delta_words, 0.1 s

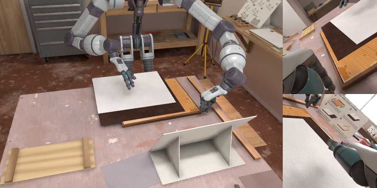R -112 845 1323, -5 98 -17, 51 -12 -85, 35, tips 72 128 92, 38 177 120, 7 190 126. L 384 870 1089, -5 100 -1, 96 5 27, 0, tips 19 -48 152, 27 -64 155, 9 -54 85. Base. Camera 1678, 1 57 82, 100 -2 0

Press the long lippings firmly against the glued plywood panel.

R right 0 tipaway 0 open 1t500500501i500500500m500500500 L right 15 down 6 away 23 tipaway 0 open 1t501498499i501500500m500500500 B500500500
